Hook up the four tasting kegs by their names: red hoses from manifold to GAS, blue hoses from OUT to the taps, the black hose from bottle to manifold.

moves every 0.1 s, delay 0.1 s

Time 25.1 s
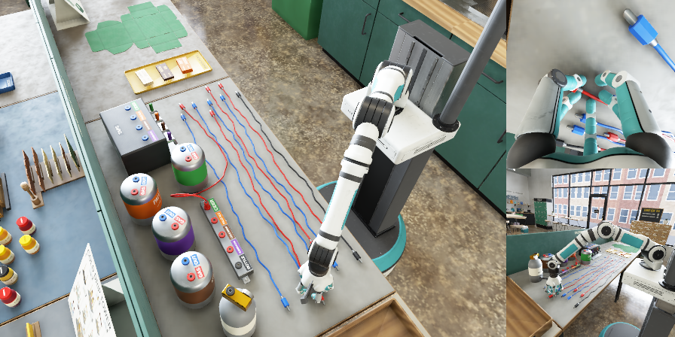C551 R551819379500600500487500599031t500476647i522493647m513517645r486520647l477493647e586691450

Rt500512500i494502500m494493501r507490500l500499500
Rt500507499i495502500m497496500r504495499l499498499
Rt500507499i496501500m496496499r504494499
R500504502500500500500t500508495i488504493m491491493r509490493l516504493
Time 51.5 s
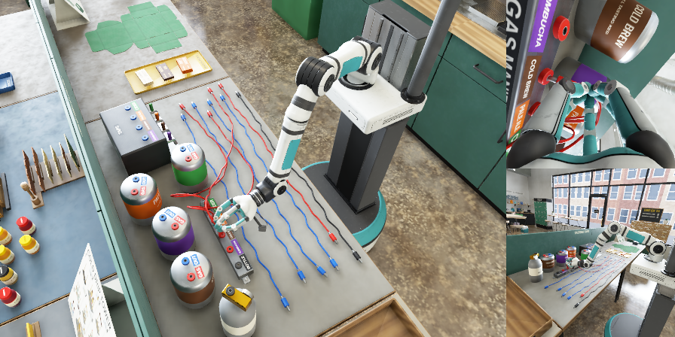C551 R472797425421521442457414527007t500490645i505499642m508509645r491508645l486496641e550692497

R506504506t500516490i484505488m485481483r516481483l514504492
R506504506t500518487i482505485m484479480r518479480l516505489
R504504505
hold
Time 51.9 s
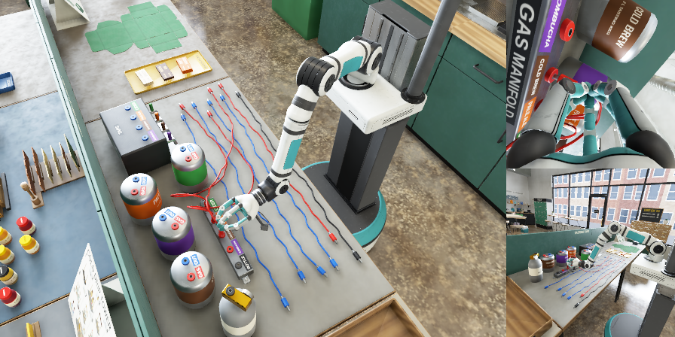C551 R474798426421521442458414527007t500490645i505499642m508509645r491508645l486496641e550692496

hold
Rt500518488
hold
hold
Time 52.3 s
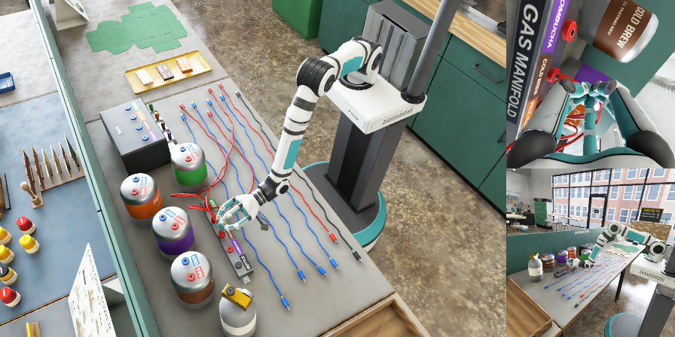C551 R474798426421521442458414527007t500490645i505499642m508509645r491508645l486496641e550692496

R502506501503499497500
R502512501507499494500
R502515501508499492500
R503519502509499491500l516504490
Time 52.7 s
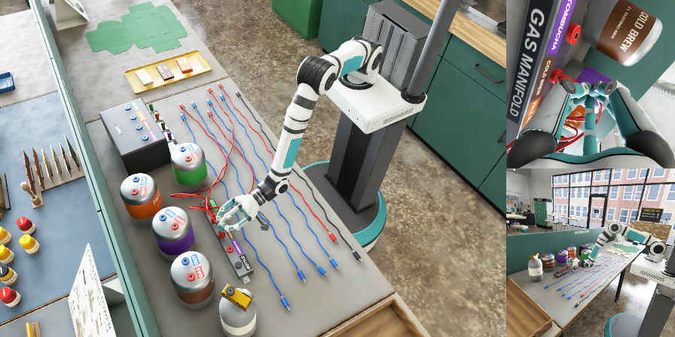C551 R474799426423527443454414522007t500491645i505499642m508509645r491509645l486497641e550691497

R502520502509500492500m483478480
R503522502508500492500
R503525503507499492500l516500491
R503525503506499493500i480503485l514497493
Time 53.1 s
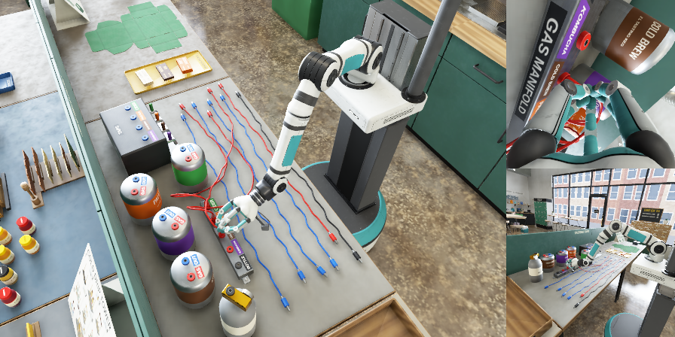C551 R474802425425539446447417514006t500494643i507501642m509511646r493511645l487503639e551689497

R505525505
R506524506
R503517505m481475478
R501509504l516494492
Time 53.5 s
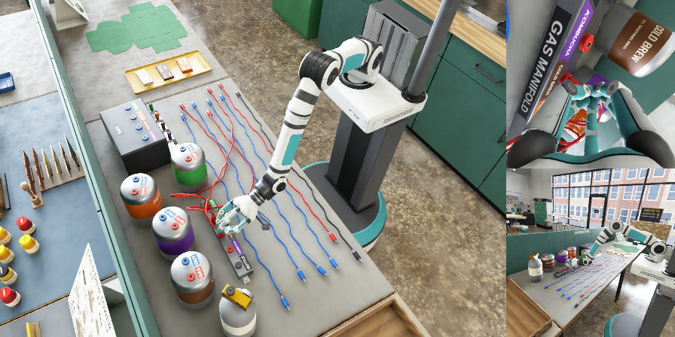C551 R475802425427542446445417511007t500495643i508503642m509512647r494513646l486505639e551688497

R501508504502500496500t500494503i506493504m499499499r497500501l494489507
Rm499500500l497491507
Rl501492507
Rm497498498r499497499l502492505
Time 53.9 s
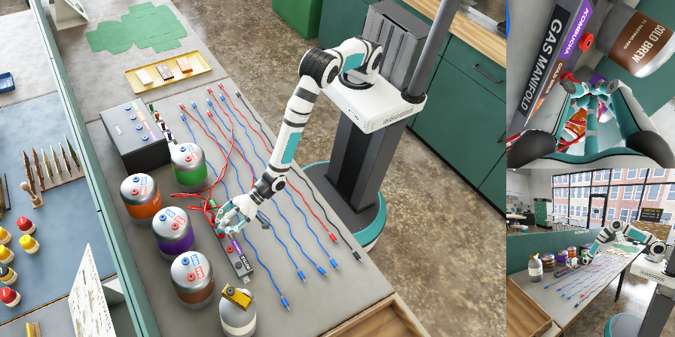C551 R475802425427544447443418510014t500490645i510499644m511514648r492516647l487504641e552686498

Rt500507496i490501495m490487491r507486492l504492499
Rt500514491i479506486m483478482r514476483l514494491
R501508502t500517489i475507482m481475479r516474480l517497487
R501502502t500504495i490501492m489487488r507485489l507495495
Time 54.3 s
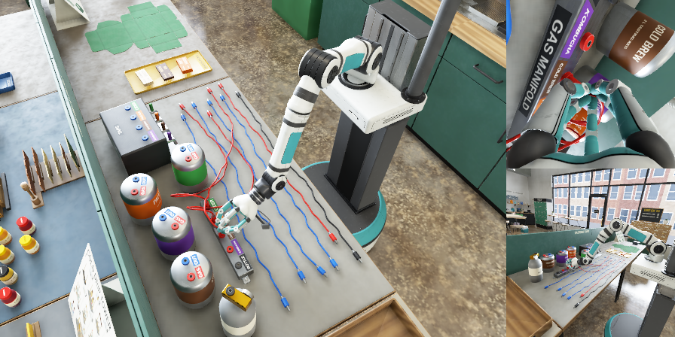C551 R475802426428544447443419511010t500492644i507500643m510511646r494514646l489505641e551686498

R501497502t500481502i517492502m504509499r491507499l486489504
R501495502t500472502i534487504m514525501r480522501l470485506
R503495503t500466502i536488505m517529502r479526502l467483506
R507493506t500472501i525492503r483523501l474487503
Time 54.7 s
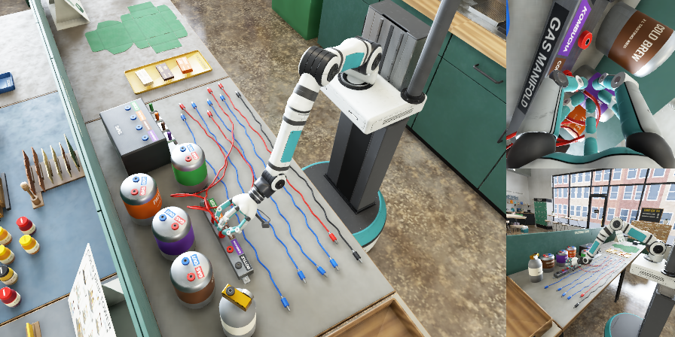C551 R475801426428545447442419510039t500472646i525492645m516522645r484523645l473494645e552684499

R512491510500500499500t500487500m507510500r493510500l489494500
R516489513497502494500t500497500r498502500l498498500
R519488514495503488500
R522485516493505483500m500499500r501499500
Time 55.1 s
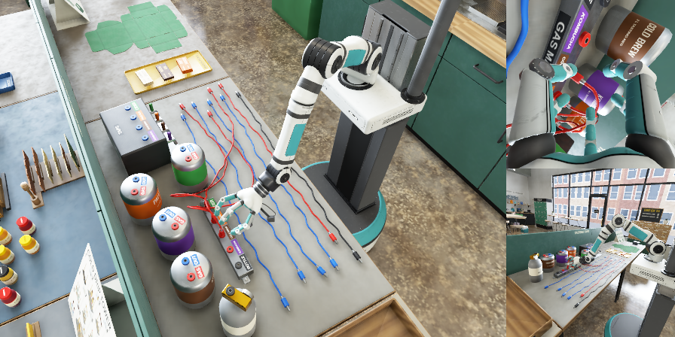C551 R481797430430549447437424513076t500454646i542486647m527537646r473538646l456486646e554678501

R525483518491507480500r501499500
R528482517491508478500
R530481516492509478500
R531481515493510478500
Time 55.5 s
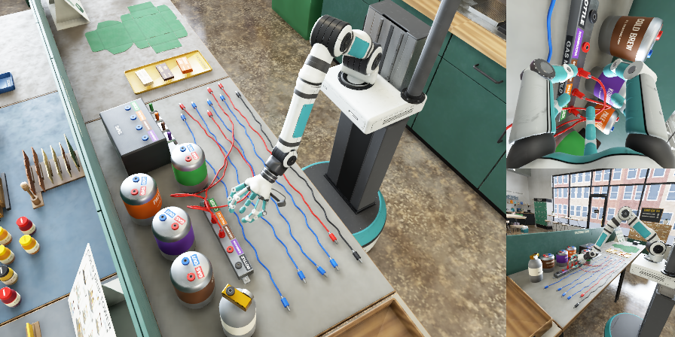C551 R492790437442562447419449529075t500455646i543486647m527536646r473537646l457486646e559664508

R533481514493510478500
R536480511494511478500
R537481509495511479500
R536483507496511481500
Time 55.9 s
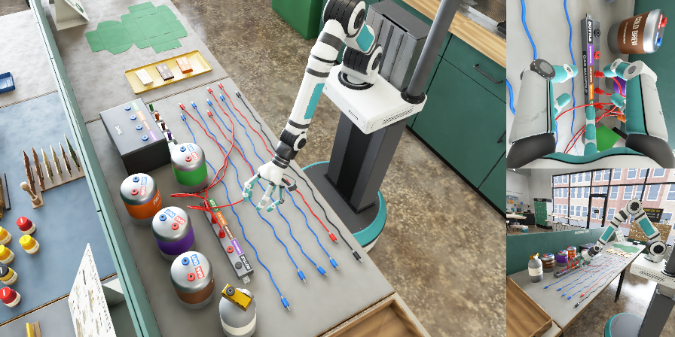C551 R508782442455573449414480547074t500455646i543486647m527536646r473536646l457486646e568652517

R535486505498510482500
R537487502499511482500
R543488502501513481500
R545490500502513482500
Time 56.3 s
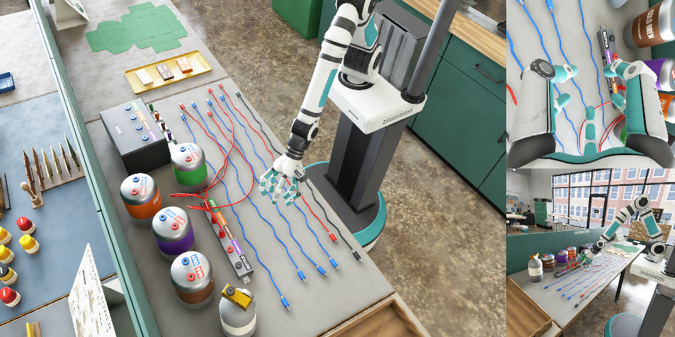C551 R525777444469583453422505562074t500455646i543486647m527536646r473536646l457486646e577644524

R539495498503511485500
R533499497504509488500
R532501497504510489500
R537507496507512488500
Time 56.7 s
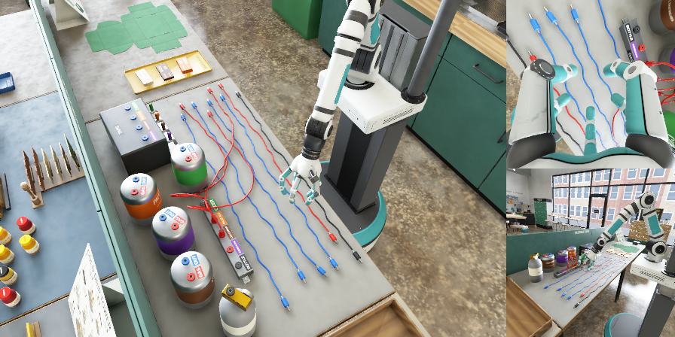C551 R542776443480590462436517575074t500455646i543486647m527536646r473536646l457486646e583641526

R542513494510515486500
R542521493512517486500
R537526493513517488500
R529531495513517490500
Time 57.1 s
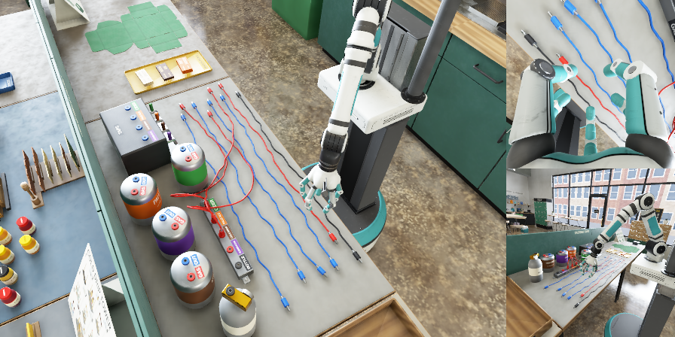C551 R560783440492598480459514590074t500455646i543486647m527536646r473536646l457486646e587644518

R521532496513516492500
R513530498510513495500
R508525499506508497500
R504517500502504499500
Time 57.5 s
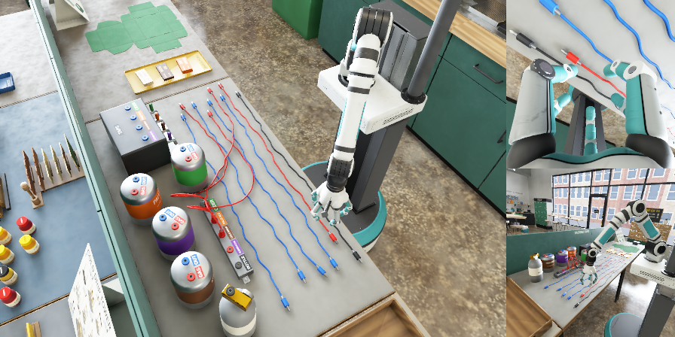C551 R568797439499600499480501598074t500455646i543486647m527536646r473536646l457486646e586655504

R501510501
hold
hold
hold
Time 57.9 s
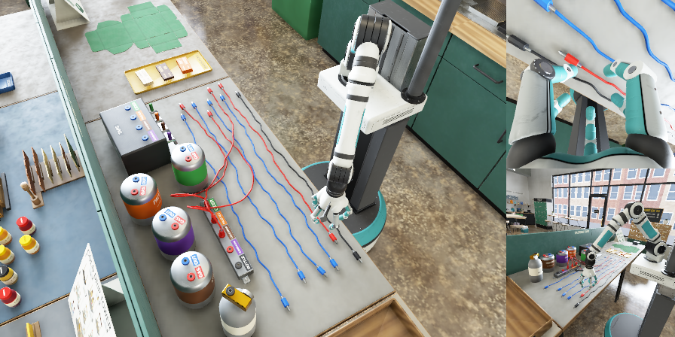C551 R569801439500600500482500598074t500455646i543486647m527536646r473536646l457486646e586658500

R500512496t500503500i497501500m498498500r502498500l503501500
R499524491t500506500i493502500m496495500r504495500l506502500
R499529491t500509500i490503500m494493500r506493500l509503500
R499528493t500511500i489504500m493491500r506491500l511504500
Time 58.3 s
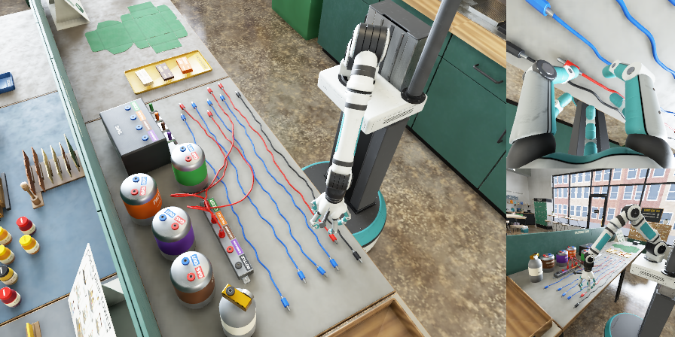C551 R568809436500600500482500598067t500459646i539487647m525534646r476534646l460487646e585663496

R500524496t500511500i489504500m493491500r506491500l511504500
R500519499t500511500i488504500m493491500r506491500l511504500
R500513501t500511500i488504500m493491500r507491500l511504500
R500507501t500511500i488504500m493491500r507491500l512504500
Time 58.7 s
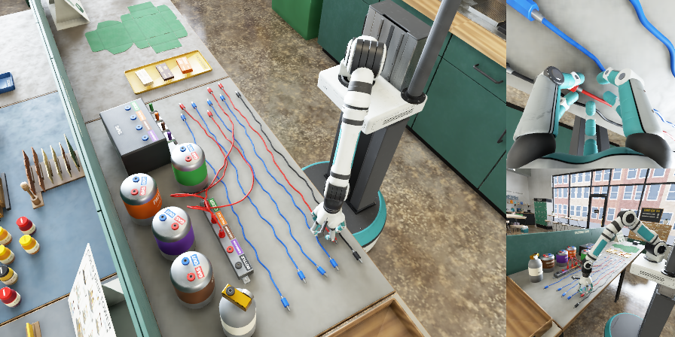C551 R568819434500600500482500598042t500472646i526492647m517524646r483524646l473491647e583671490

R501503502500500499500t500511500i488503500m493490500r507491500l512503500
Rt500512500i489503500m493490500r507490500l507501500
R500504503t500507500i494501500m496493500r506491500l499498500
Rt500508499i495501500m497495500r504494500l498497499
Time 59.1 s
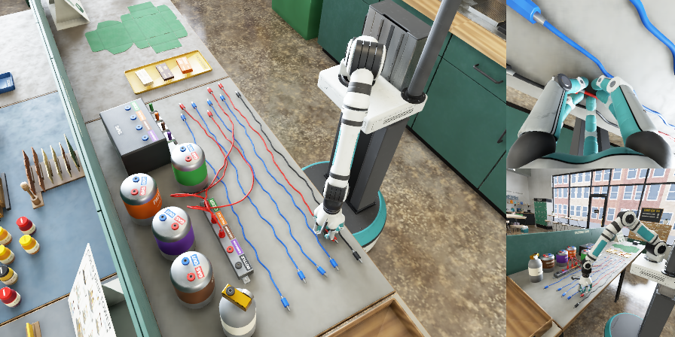C551 R568819433501600499482501598019t500483648i514496647m510513647r489515647l479495648e583672490

Rt500502499i497501499m497498499r502498499l504501499
Rt500510494i487505492m491490492r508490492l517505492
Rt500518489i477508483m485482484r515481484l527509485
Rt500522486i473509478m481477478r519476478l531509479
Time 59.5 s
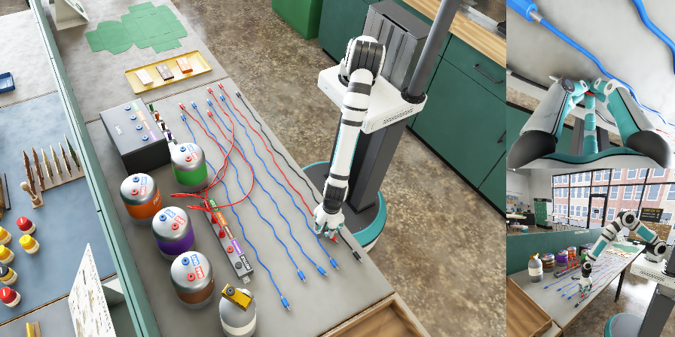C551 R568819434501600500482500598011t500487646i508497645m509510646r491511646l483495646e583672490

Ri477508481
Rm482479480r517478480l525506482
Rt500518488i478507482l524506483
hold
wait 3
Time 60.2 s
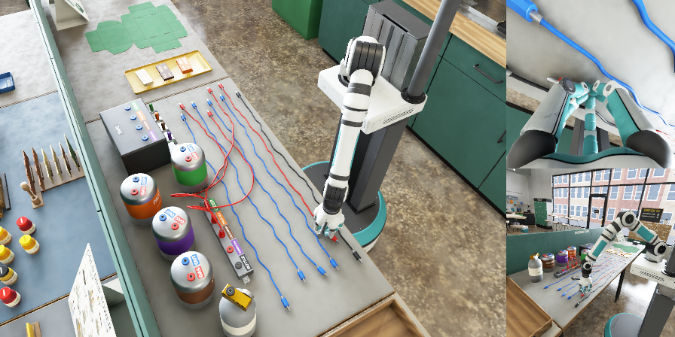C551 R568820434501600500482500598007t500489645i505498643m508508645r492510645l488498644e583673490

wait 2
R500501502
R500497502
R500490502
R498478502t500516489i481507485m484482483r515480483l521505485
R497470502499498501500t500510494i488504492m489488490r511487490l513502492
R495467501494493503500t500507496i492503495m491491493r508490493l510501495
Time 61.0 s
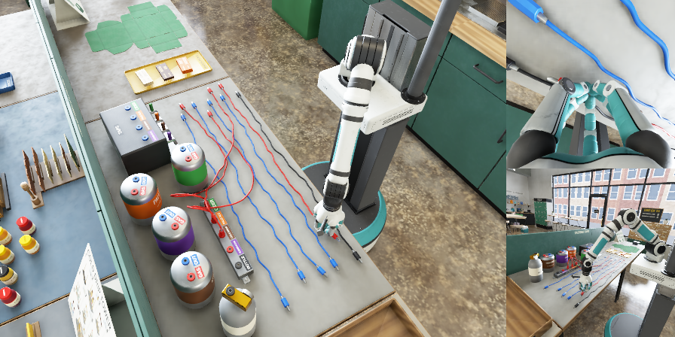C551 R567813434500600500482501598007t500489645i505498643m509508645r492510645l488498644e583669492

R494468501489487504500
R490466501485484506500
R486463501484483509500t500508495
R483463500484482511500
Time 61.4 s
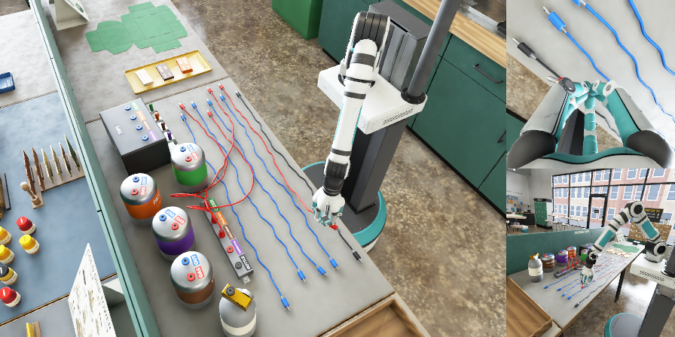C551 R563799434494598481462515591008t500489646i505497644m509507645r491510646l487497645e585657502

R479466499484483513500
R475469499485484514500
R471471498486485516500
R466475498487486519500
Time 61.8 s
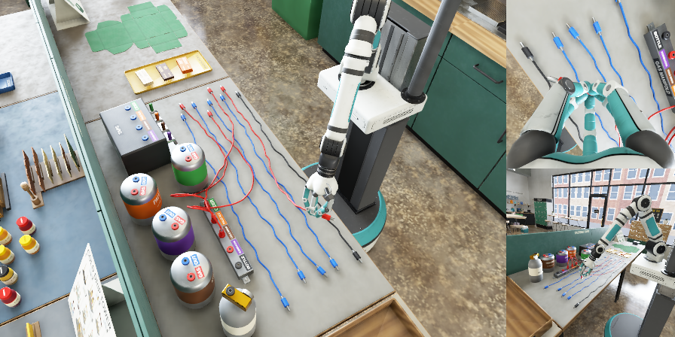C551 R553784432483588456436524573008t500488646i505497644m509507645r491510646l487497645e585647514

R463479498489487521500
R460483497491489522500t500510495i490504494m490490492r510489492l512502493
R460487496493490523500
R460492495495492525500t500512493i488505491m488488489r512487489l515503491
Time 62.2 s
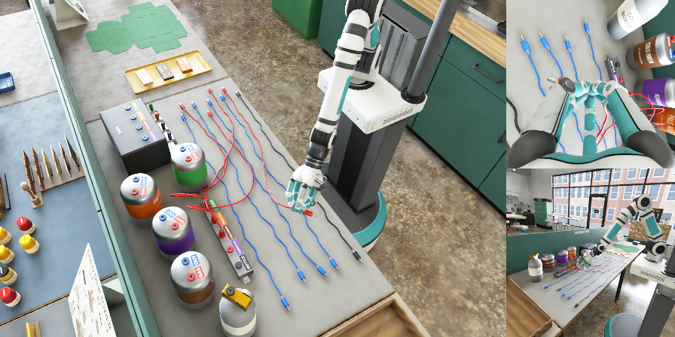C551 R536775429468572439418511556008t500489646i505497644m509508645r491510646l487497645e582645519

R461496494496493526500t500514491i485506489m486485487r514484487l518504489
R462501494498493526500t500515490i483506487m485483485r515482485l520504487
R462504494500494526500t500517489i481507485m484482483r516480483l522505485
R464507493502496526500t500519487i478508482m482480480r517478480l524506482
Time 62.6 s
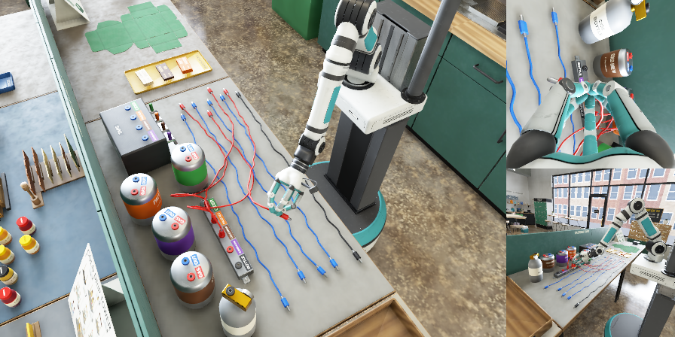C551 R518774426451553431414480546008t500489646i505498644m508508645r491510646l487498645e575651514

R465509492503497527500
R468511491503498527500l524506483
R469513491503499526500
R470515490504500526500m482479480r518478480
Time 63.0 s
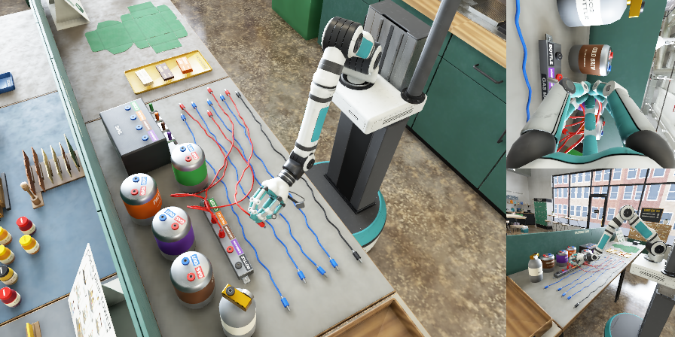C551 R500779421434531431430441540007t500489646i505498644m508508645r491510646l488498644e565667502

R472516490505500526500l524505483
R475517489505501526500
R478517489504503524500
R482516490503503519500
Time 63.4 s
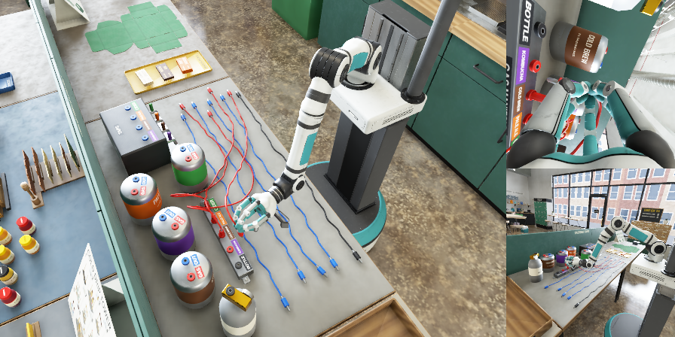C551 R488786416425508434459416536007t500489646i505498644m508508645r492509646l488498644e558688493

R486513491501502513500r517478480
R490508494500501506500
R494505496
R497502498
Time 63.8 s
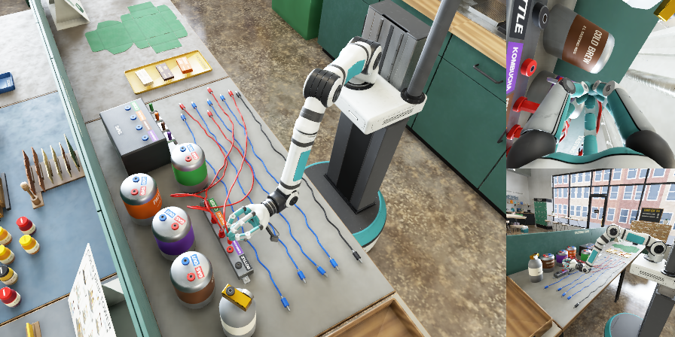C551 R483790413423500436470412536007t500489646i505498644m508507645r492509646l488498644e556698490

hold
hold
hold
hold
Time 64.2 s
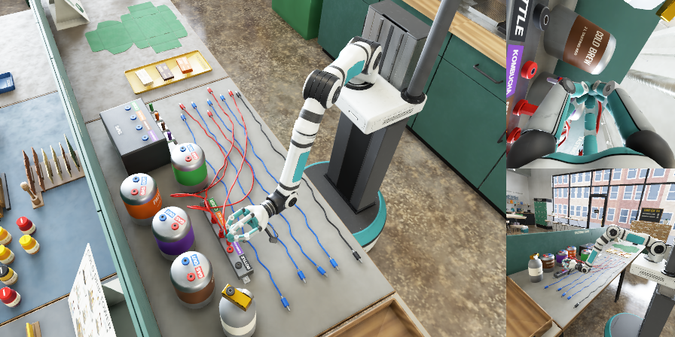C551 R482791412423500436470412536007t500489646i505498644m508507645r492509646l488498644e555699490

hold
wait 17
Rr517479481
hold
hold
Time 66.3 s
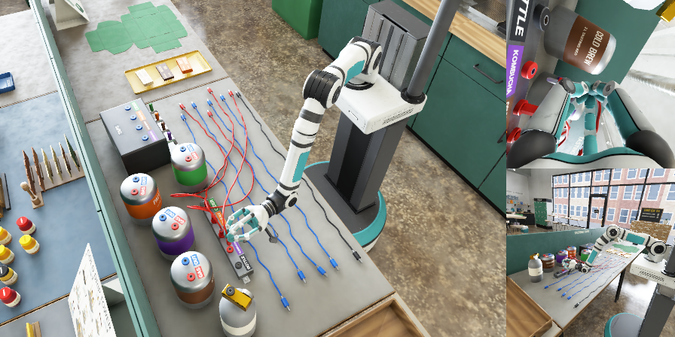C551 R482791412423500436470412536007t500489646i505498644m508507645r492509645l488498644e555699490

hold
hold
hold
Rm483480481l523505483
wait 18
